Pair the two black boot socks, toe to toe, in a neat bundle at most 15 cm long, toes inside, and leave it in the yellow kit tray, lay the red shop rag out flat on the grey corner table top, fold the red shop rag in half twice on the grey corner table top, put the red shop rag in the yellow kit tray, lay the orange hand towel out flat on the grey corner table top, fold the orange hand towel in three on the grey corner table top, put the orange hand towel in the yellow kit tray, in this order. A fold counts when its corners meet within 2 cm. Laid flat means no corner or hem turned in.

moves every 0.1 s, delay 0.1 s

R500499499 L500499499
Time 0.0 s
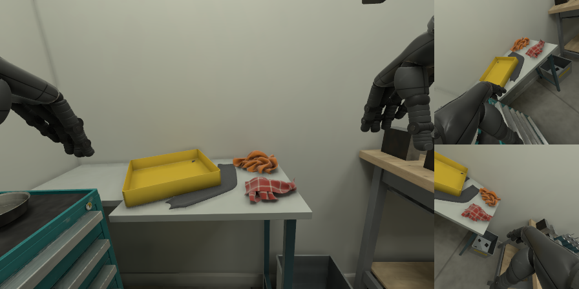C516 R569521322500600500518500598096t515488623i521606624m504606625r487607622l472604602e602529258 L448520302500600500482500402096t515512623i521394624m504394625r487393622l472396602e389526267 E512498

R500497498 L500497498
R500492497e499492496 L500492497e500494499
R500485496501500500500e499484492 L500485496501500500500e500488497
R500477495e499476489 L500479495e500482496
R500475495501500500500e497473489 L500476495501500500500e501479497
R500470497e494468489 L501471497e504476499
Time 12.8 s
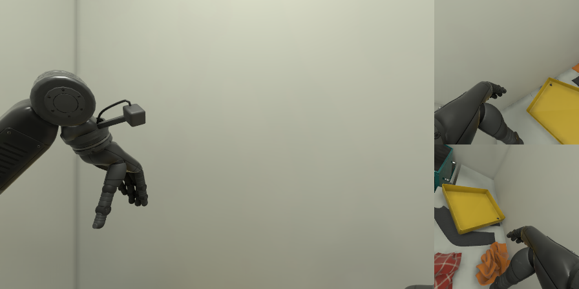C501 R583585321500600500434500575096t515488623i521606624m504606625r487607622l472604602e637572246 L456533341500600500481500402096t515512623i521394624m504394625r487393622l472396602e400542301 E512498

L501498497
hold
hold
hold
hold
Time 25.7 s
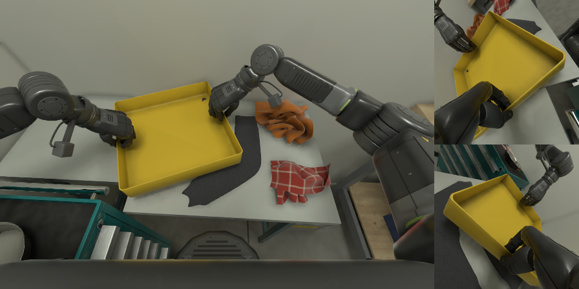C557 R504616352493598519405500468000t515539624i520551626m505553624r487552622l472551610e590576306 L428616326465593510410469469000t516458624i520444625m504444625r488447622l472447609e370558260 E500555

R474499494500509500500m500498499l501496499 L468500517500508500500
R472500494500509501500 L466500518500508501500
R469499495501509501500 L464500518500508501500
R465500496501508501500 L461499517500507501500
R461499497500508500500l502495498e471496510 L458499515500506501500
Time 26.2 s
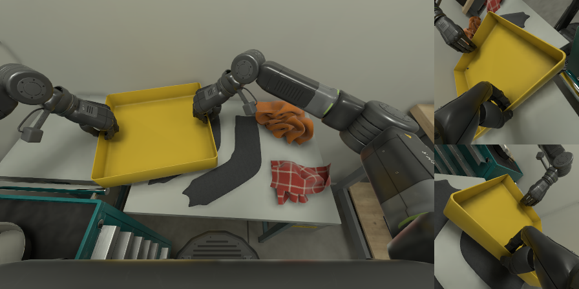C557 R492616350496598520402500480000t515539624i520551626m504553624r487552622l471551610e584577308 L413616334467593514407469481000t516458624i520444625m504444625r488447622l472447609e369558258 E500555

R457499498500507500500e466495510 L455500514500505501500
R456499499500506500500e463495509 L454500514500505501500
R457500499501506501500 L455500513500505501500
R457500499501506501500 L456500513500505501500
R459499499501506501500 L457499512500504501500
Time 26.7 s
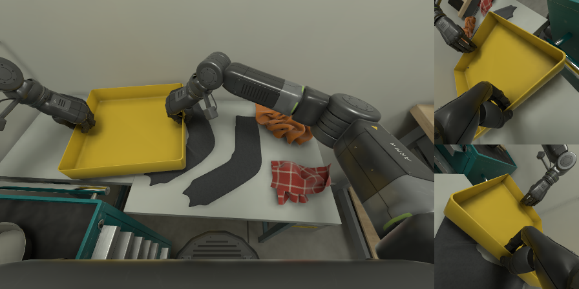C557 R472618350498598520401500489000t515539624i520551626m504553624r487552622l471550610e569576313 L391617341468593517405469490000t516458624i520444625m504444625r488447622l472447609e370558258 E500555

R460499498500505501500m500499500l503496498 L458500510500504501500e503498509
R461500498500505501500e462491502 L461500508500503501500e504499511
R462500498500504501500e463483502 L461500508501503501500
R464499499501504501500e464478501 L463500508501503501500
R466500499501504501500e463483499 L465501507
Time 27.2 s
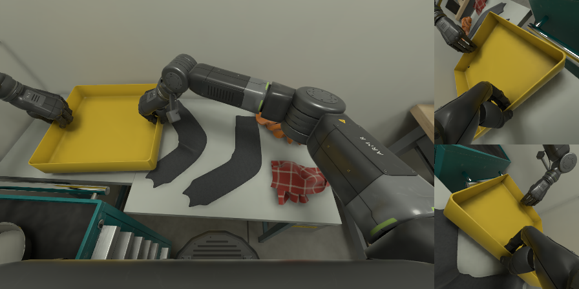C557 R453618349499598520400500496000t515539624i520551626m504553625r487552622l472550609e551572314 L372618346470593520405470497000t516458624i520444625m504444625r488447622l472447609e372558263 E500555

R471500499501504501500 L471500505500502501500
R479499499 L478499504
R488498499 L488498502
L495497500500500502500
hold
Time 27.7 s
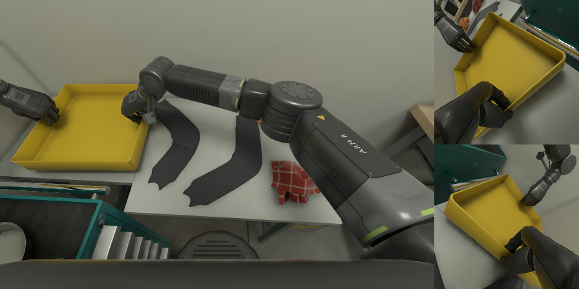C557 R442619349500598521400500499000t515539624i520551626m504553625r487552622l471551609e539568312 L361619348470593520405470499000t516458624i520444625m504444625r488447622l472447609e375559269 E500555

hold
hold
R501498499
R500500499 L500501499
R500504499 L499505499
R499509499 L499509499
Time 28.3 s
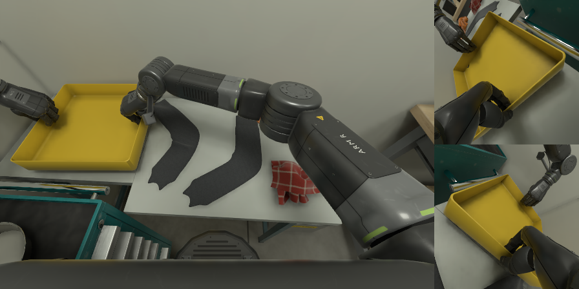C557 R441619349500598521400500499000t515539624i520551626m504553625r487552622l471551609e538568312 L360619349469593521405469500000t516458624i520444625m504444625r488447622l472447609e375559270 E500555

R499512499 L499512499
R499511499 L499511499
R500508499 L500508499
R501503499 L501503498
Lt501477489m500507497
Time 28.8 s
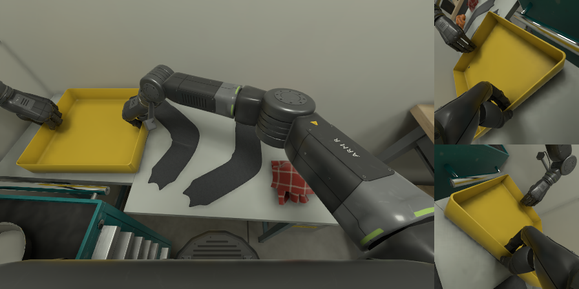C557 R440625349500598521400500499000t515539624i520551626m504553625r487552622l471551609e536571311 L359624349469593520405469500000t516458624i520444625m504444625r488447622l472447609e376561271 E500555

hold
hold
R501499499500501500500t503521492i500487495m499500500r500498500l502497499
Rt501507498i500496499m500499500r500499500l501499500
Rt500499500i499500500m500501500r500501500l500501500
Rt500499500i499502500l499502500
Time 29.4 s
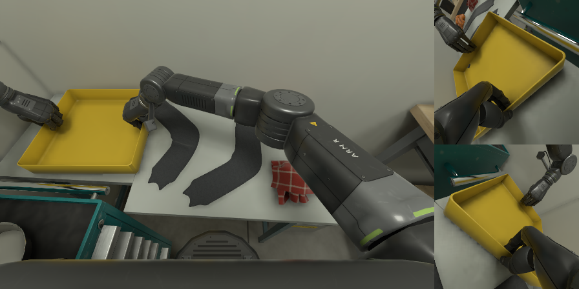C557 R440625349500598521400500499000t515538624i521552626m504553625r487552622l472551610e536571311 L359625349469593520405469500000t515458624i520444625m504445625r488447622l472447609e375561271 E500555

Rt500499500i500502500m500503500r500502500l501501499
Rt500499500i500505501m500503500r500503500l501501499
Rt500495499i500503498m500506500r500507500l500507500
Rt501489499i500517498m500511500r500513500l499513500
Rt501485500i501519499m500515501r500516500l500517500
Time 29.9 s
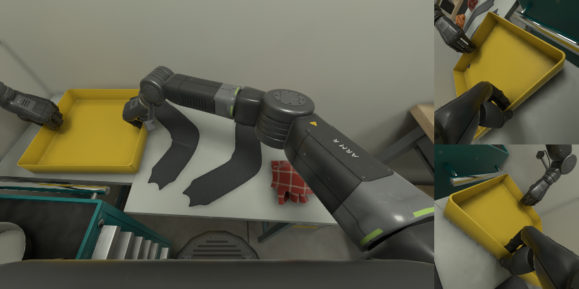C557 R440625349500598521400500500005t514535624i520554626m504557625r487556622l472554609e536571311 L359625349469593520405469500000t515458624i520444625m504445625r488447622l472447609e375561271 E500555

Rt500483501i501518500m500516501r501518500l500519500
Rt500487500i501514500m500514500l500515500
Rt500493500i501508500r500508499l501511500
Rm500504500
Rr500502500
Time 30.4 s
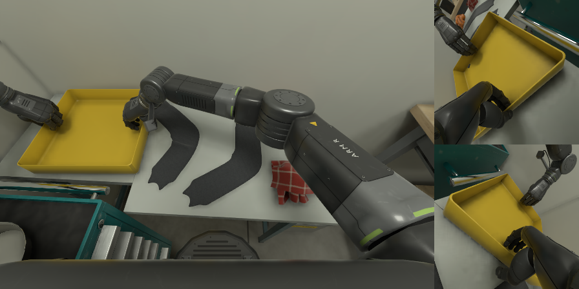C557 R440625349500598521400500500048t515515624i521578625m504578625r488578622l472579609e536572311 L359625349469593520405469500000t515458624i520444625m504445625r488447622l472447609e375561271 E500555

Rl500501500
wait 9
R501494499
R501487499
R501477499
R503471500500501500500
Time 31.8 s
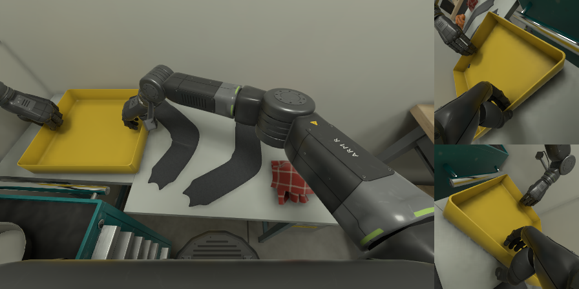C557 R440623349500598521400500500050t515514624i521579625m504579625r488580622l473582609e536571311 L359625349469593520405469500000t515458624i520444625m504445625r488447622l472447609e375561271 E500555

R506470503500505500500
R510475506499509500500e506482505
R514482510499514500500
R518487514499517501500
R520491516499520501500
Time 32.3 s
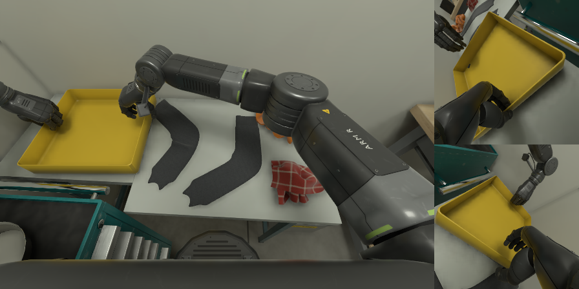C557 R443612352502598520401500510050t515514624i521579625m504579625r488580622l473582609e539563313 L359625349469593521405469500000t515458624i520444625m504445625r488447622l472447609e375561271 E500555

R521493516498521501500
R519496515498520500500
R517499514499520501500
R515504513499520501500
R513508512500521502500
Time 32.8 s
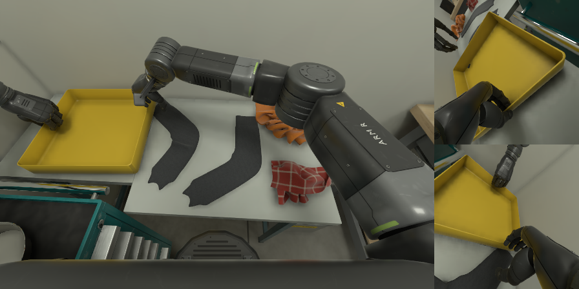C557 R452610359507598516409500542050t515514624i521579625m504579625r488580622l473582609e545560315 L359625349469593521405469500000t515458624i520444625m504445625r488447622l472447609e375561271 E500555

R512512512500521502500e496501500
R511513511500520502500
R510512511500519501500
R509512510500518501500
R507509508500515501500
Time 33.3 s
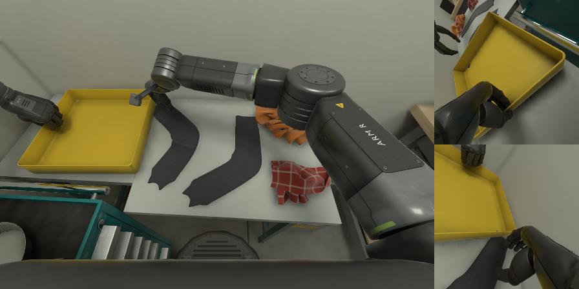C557 R457615365509599512428498569050t515514624i521579625m504579625r488580622l473582609e545562315 L359625349469593521405469500000t515458624i520444625m504445625r488447622l472447609e375561271 E500555

R506506505500510501500
R504502501500505501500
hold
R501499499
hold
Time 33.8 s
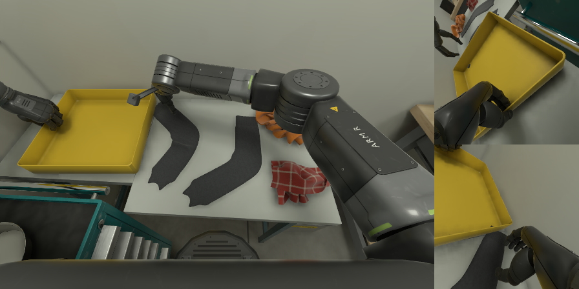C557 R459618368509599511440497580050t515514624i521579625m504579625r488580622l473582609e544563314 L359625349469593520405469500000t515458624i520444625m504445625r488447622l472447609e375561271 E500555

hold
R498504501
R494510503501501500500 Lt501478490r500504498
R488517505501502501500
R485521506502503501500
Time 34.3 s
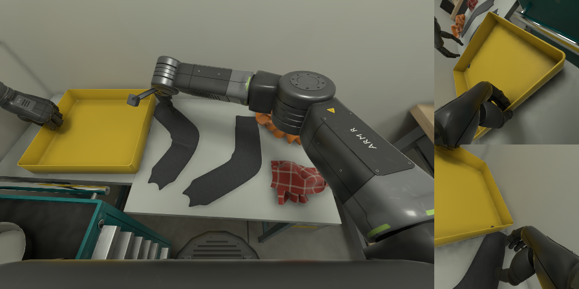C557 R458620369509599511440497580050t515514624i521579625m504579625r488580622l473582609e542565314 L359625349469593521405469500000t515458624i520444625m504445625r488447621l472447609e375561271 E500555

R487521505
R492517503502501501500
R497511502
R500507500
R501504499
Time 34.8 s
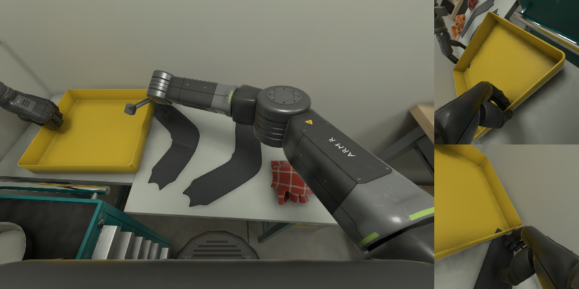C557 R453629371509599513442495581050t515514624i521579625m504579625r488580622l473582609e534570310 L359625349469593520405469500000t515458624i520444625m504445625r487447621l472447609e375561271 E500555

hold
hold
hold
R501501499
R501503499
R501504499
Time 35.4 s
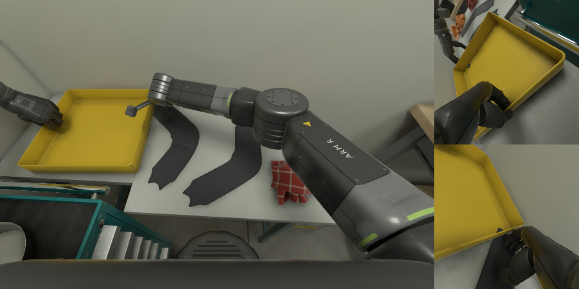C557 R453631372508599513442494581050t515515624i521579625m504579625r488580622l473582609e533571310 L359625349469593520405469500000t515458624i520444625m504445625r487447621l472447609e375561271 E500555

hold
R502503499
Rt502499500
hold
Rt502502500i500497500m500497500r500497500l500498500
Rt502505500i500495500m500495500r500495500l500496500
Rm500495500r500495500l500496500
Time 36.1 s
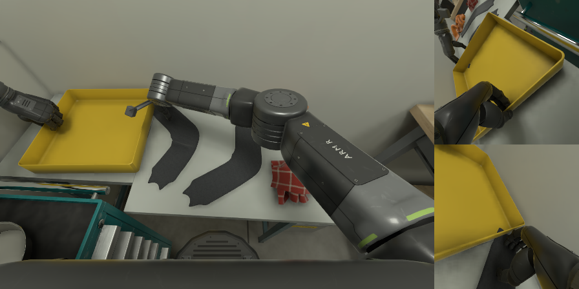C557 R452631371509599513442495581049t514515624i521578625m504579625r488579622l473582609e533571310 L359625349469593520405469500000t515458624i520444625m504445625r487447621l472447609e375562271 E500555

Ri500495500m500495500r500495500l500496500
Ri500496500m500495500r500495500l500496500
Rt501504501i500496501m500495500r500494500l500496500
R501502501i500496500m500495500r500494500l500496500
Rt501505500i500495500m500495500r500494500l500496500
